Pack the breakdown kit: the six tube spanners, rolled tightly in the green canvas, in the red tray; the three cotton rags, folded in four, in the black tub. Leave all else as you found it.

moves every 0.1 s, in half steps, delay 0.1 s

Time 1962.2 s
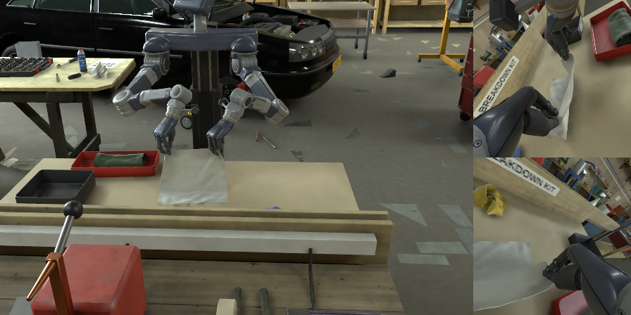C525 R430703678500600499438499422000t517549623i526547625m506552626r490543556l478542551e379671737 L479703676500600500582500557000t515460624i524452625m506453625r490457556l478458551e544685745

R502540545 L500540547
R502542545 L500540547
R502542545e491526519 L503540547
R503540547 L503542547
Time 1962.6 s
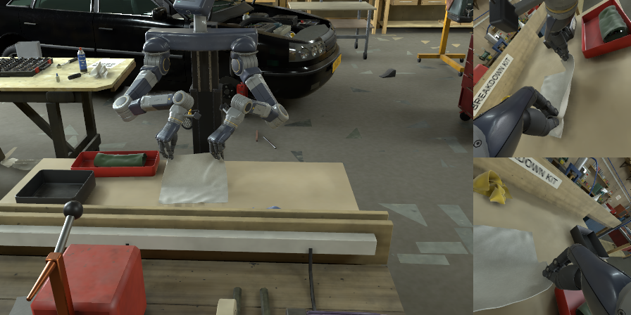C525 R430712688500600499438500422000t517549623i526547625m506552626r490543556l478542551e376678741 L479712685500600500582500557000t515460624i524452625m506453625r490457556l478458551e545694755

R503540547 L502542545
R502542545 L502540545
R500540547501500501500 L502540548e495528553
R502538548 L503540549
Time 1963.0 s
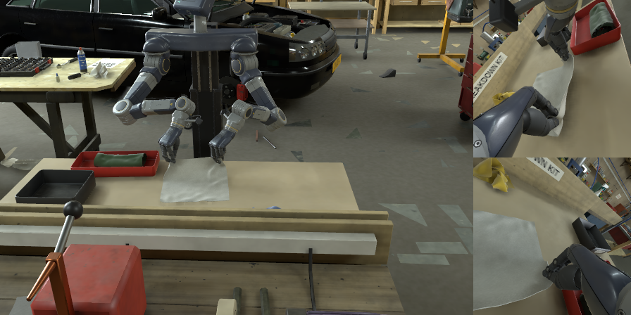C525 R431721698500600500438500422000t517549623i526547625m506552626r490543556l478542551e375684747 L480721695500600500582500557000t515460624i524452625m506453625r490457556l478458551e544702767

R502536551 L503536549
R502532554e492520523 L503530552
R502526551e494516519 L503526552
R503522547e496516519 L502522548
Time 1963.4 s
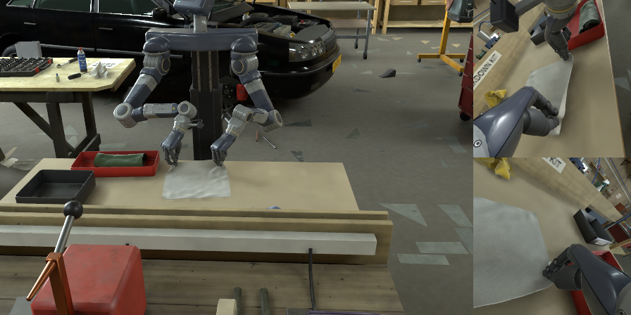C525 R431729709500600500438500422000t517549623i526547625m506552626r490543556l478542551e374689752 L481729706500600500582500557000t515460624i524452625m506453625r490457556l478458551e539709781

R503516535e496514516 L501516537
R501512525e498510511 L501510525
Re499504504
hold
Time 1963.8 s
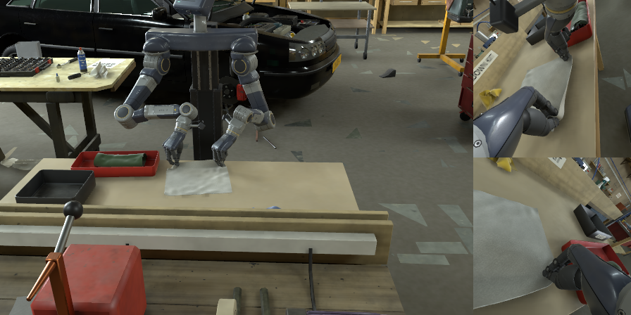C525 R432732715500600500438500422000t517549623i526547625m506552626r490543556l478542551e373691755 L481732713500600500582500557000t515460624i524452625m506453625r490457556l478458551e534712789

hold
R500500503 L500500503
hold
R500498503
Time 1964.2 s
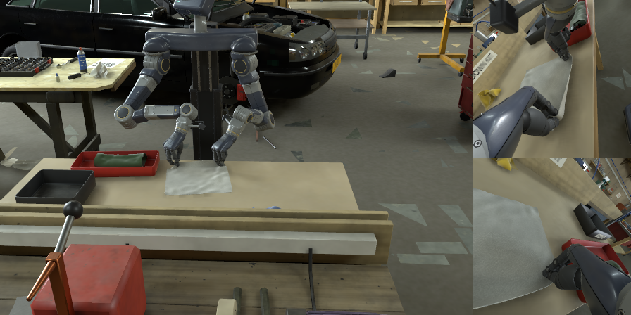C525 R432732716500600500438500422000t517549623i526547625m506552626r490543556l478542551e374691755 L481732713500600500582500557000t515460624i524452625m506453625r490457556l478458551e534712789

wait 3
R497498503
R496496502
R493496502499500499500
R492496503
